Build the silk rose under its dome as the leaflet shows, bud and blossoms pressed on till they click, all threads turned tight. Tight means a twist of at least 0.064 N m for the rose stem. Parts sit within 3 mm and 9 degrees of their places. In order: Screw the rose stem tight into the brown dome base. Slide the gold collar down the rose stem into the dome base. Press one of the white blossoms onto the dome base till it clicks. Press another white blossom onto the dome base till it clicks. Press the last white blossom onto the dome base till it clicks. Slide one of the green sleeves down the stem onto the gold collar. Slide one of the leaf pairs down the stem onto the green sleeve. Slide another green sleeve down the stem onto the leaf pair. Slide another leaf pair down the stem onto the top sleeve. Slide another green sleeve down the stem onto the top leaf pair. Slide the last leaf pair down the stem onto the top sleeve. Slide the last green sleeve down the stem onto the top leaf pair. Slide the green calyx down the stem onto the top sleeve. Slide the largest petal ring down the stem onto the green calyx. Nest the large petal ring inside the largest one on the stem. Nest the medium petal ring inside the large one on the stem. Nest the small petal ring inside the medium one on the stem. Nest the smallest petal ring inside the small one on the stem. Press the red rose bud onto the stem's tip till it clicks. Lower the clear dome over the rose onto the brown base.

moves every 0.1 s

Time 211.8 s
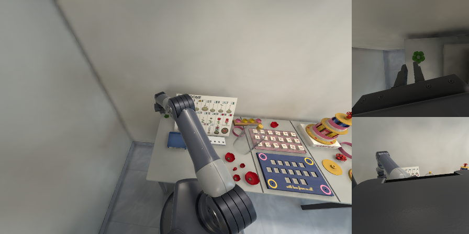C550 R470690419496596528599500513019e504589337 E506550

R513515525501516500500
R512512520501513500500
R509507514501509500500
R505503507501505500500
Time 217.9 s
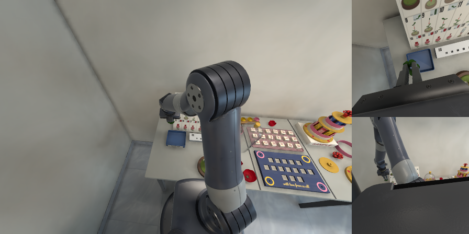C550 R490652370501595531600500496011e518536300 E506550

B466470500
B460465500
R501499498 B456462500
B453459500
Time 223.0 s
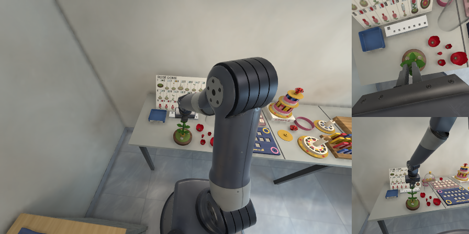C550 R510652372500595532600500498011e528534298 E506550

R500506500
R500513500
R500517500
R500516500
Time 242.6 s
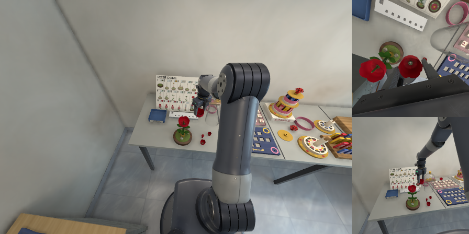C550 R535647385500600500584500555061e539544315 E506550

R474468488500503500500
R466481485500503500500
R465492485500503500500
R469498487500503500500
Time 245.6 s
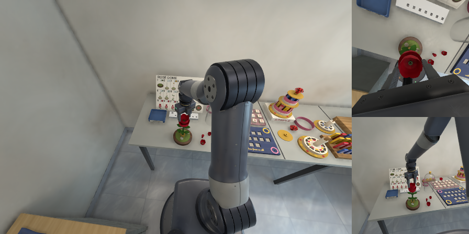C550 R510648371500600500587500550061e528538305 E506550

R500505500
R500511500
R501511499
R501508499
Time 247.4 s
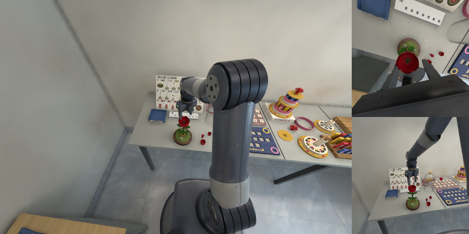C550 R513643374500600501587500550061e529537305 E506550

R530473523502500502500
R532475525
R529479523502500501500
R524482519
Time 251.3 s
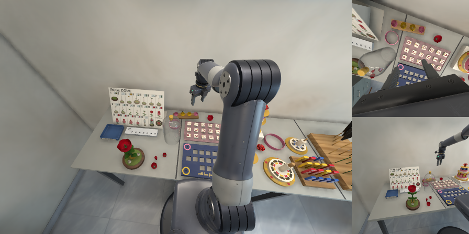C550 R530630389497600504587500550061e538538308 E506550

R514519509500506500500
R521530514499509500500
R526537518499511500500
R528540520499512500500
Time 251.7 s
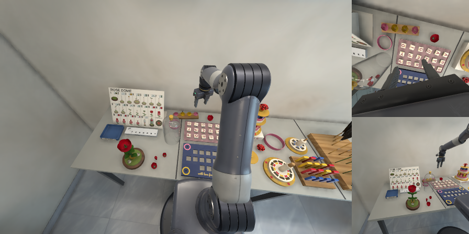C550 R538643395498600503592501538061e541545317 E506550

R529541520500512500500
R529541520500512499500
R529540520500512499500
R528540519499512500500
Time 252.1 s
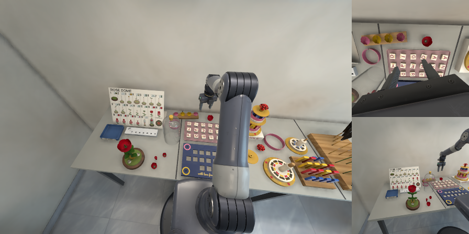C550 R551661404499600502598501521061e546559330 E506550

R529541520499512500500
R528540520500511499500
R528539519500511499500
R525535517500511500500
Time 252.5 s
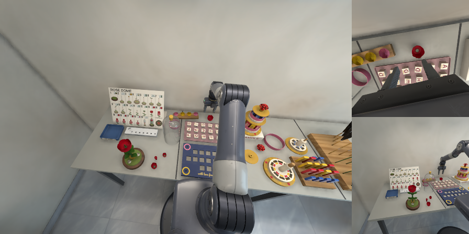C550 R563679413500600500600500503061e553578340 E506550

R521531515500509500500
R516522511500507500500
R511514507500505499500
R505507503
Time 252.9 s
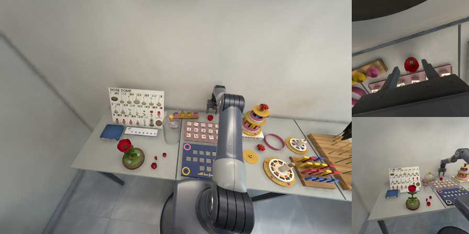C550 R570690419500600499600500491061e557593344 E506550

R501502501501500500500
hold
hold
hold
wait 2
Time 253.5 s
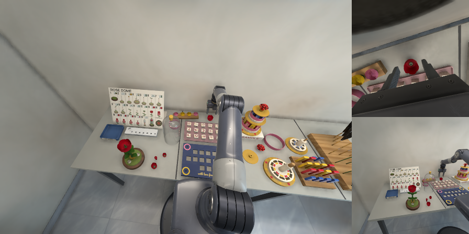C550 R570691419500600500600500491061e557593345 E506550

R498504494
R497510489
R497513488
R498513491
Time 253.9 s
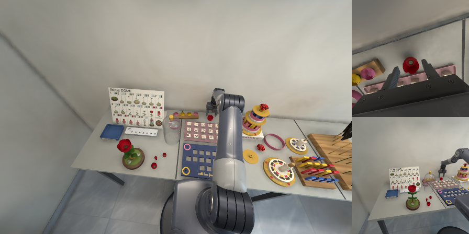C550 R570695416500600500600500491061e557592344 E506550

R498512495
R499509497
R500504499
R501501499
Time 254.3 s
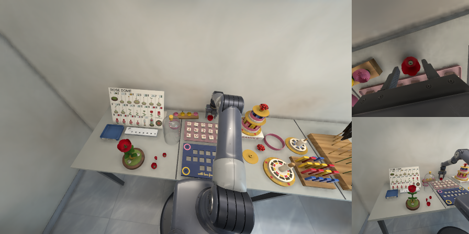C550 R569699415500600500600500491061e557593345 E506550

hold
R500499499
hold
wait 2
R500499499500500500497
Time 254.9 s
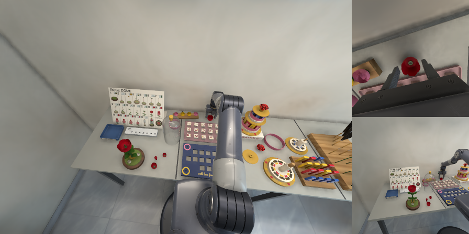C550 R569699415500600500600500491061e557593345 E506550

hold
R500499499500500500497
hold
R500499499500500500497
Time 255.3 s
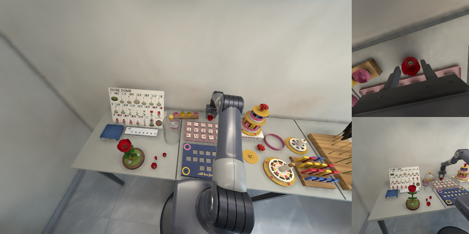C550 R569699415500600500600500491052e557593345 E506550

hold
R500499499500500500497
hold
R500500499500500500497
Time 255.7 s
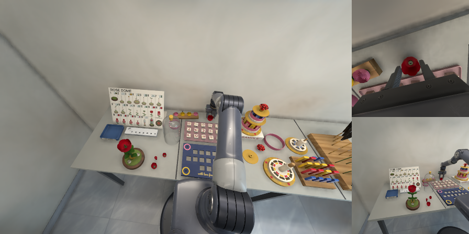C550 R569699415500600500600500491048e557593345 E506550

hold
hold
hold
R501489499
R499477498
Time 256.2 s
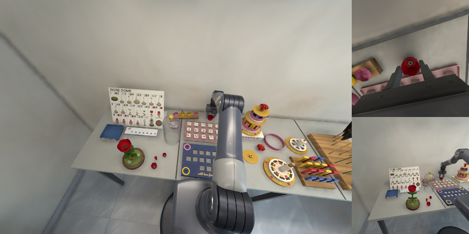C550 R569696415500600500600500491047e557592344 E506550

R494468492
R487465485
R481464478500499500500
R477464474500498500500
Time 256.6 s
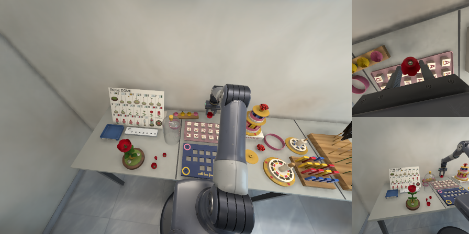C550 R563681407500600500600500492047e554576339 E506550

R475463472
R475464471500499500500
R475464470499498500500
R475464471
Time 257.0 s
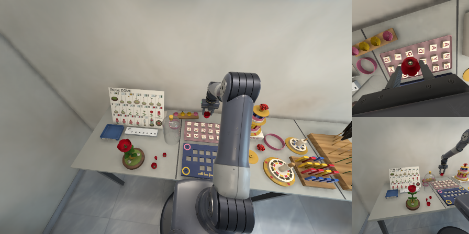C550 R552665395501600500600499495047e547557328 E506550

R474463471500499501500
R475464471500498501500
R475464471
R475465472499499500500
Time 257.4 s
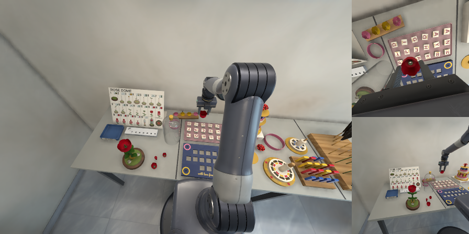C550 R541649383500600500600500497047e542543315 E506550

R472466470499498500500
R471470470
R468474470500499500500
R466479470500499500500
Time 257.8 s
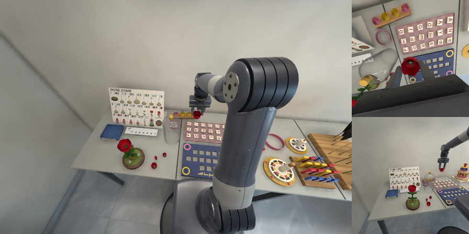C550 R527637370501600500600499499047e537534300 E506550

R463484470499498501500
R460488470499498501500
R459494471
R458497471500499500500
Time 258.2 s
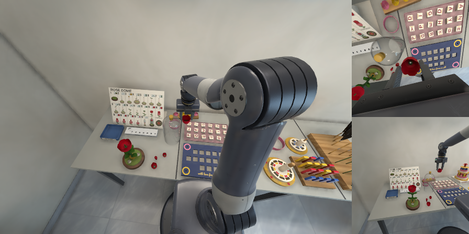C550 R510633357500600500600500501047e532529289 E506550

R457499471500498500500
R457500472
R457501475500499501500
R456501477500498501500
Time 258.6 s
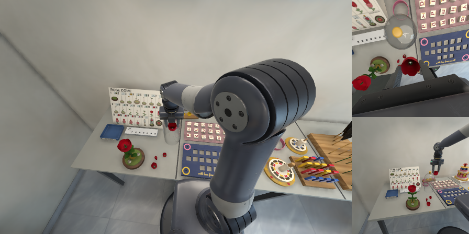C550 R490633344501600500600499503047e527528283 E506550

R454502479
R452503482499498501500
R452504485
R451505487500499501500
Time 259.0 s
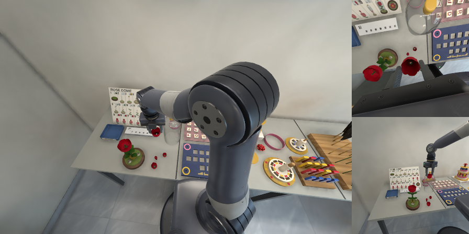C550 R469635337500600500600500506047e519530283 E506550

R452506490500499500500
R451506492500498500500
R450507493500498501500
R452507493
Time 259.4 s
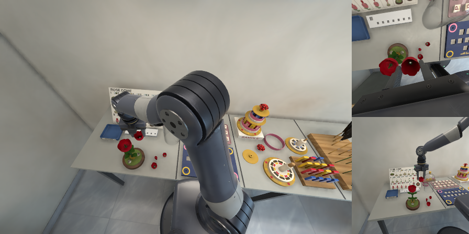C550 R447638332501600500600499508047e506535287 E506550

R458505494500499501500
R465504494
R474503495500499501500
R482502497
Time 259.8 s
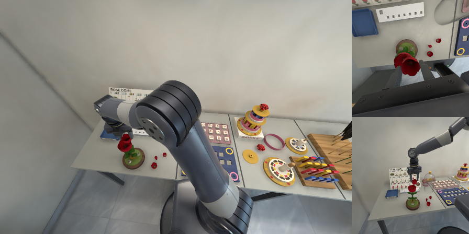C550 R433640330500600500600500509047e496541288 E506550

R492501499
hold
R501499499
hold
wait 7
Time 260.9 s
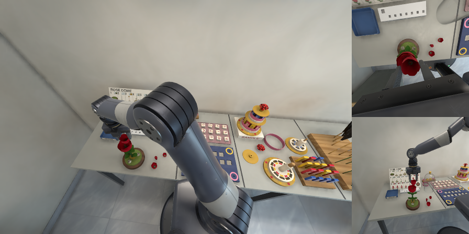C550 R431640330500600500600500509047e495542288 E506550

R494502496
R488504492500499500500
R490506493
R496507497
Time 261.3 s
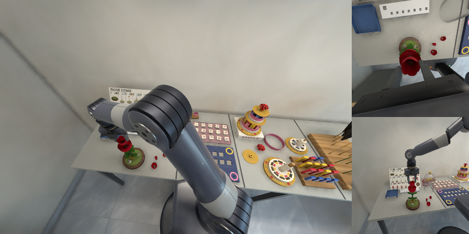C550 R428642328500600500599500510047e492544288 E506550

R500507499
R501507499
R501507500
R501506500
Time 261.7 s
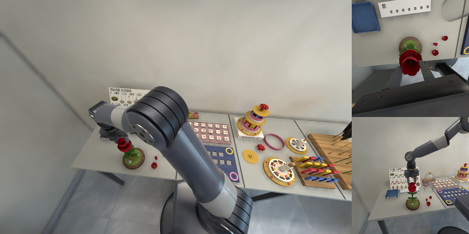C550 R427645327500600500599500510047e491545289 E506550

R501506500
R501506499
hold
hold
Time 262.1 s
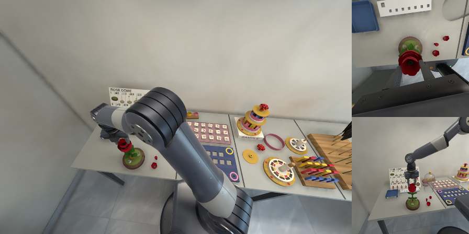C550 R427648327500600500599500510047e490545289 E506550

R501499500
hold
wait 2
R501503500
R501507500
